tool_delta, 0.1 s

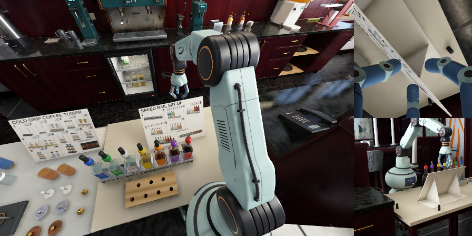R 10 488 584, 0 100 -1, 76 1 65, 37, tips 0 -26 146, 23 13 147, -23 13 147. Base. Camera 1552, 0 77 63, 100 0 0

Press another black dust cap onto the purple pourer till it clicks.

R519548535499501500501t500500500i500500500m500500500 B500500500
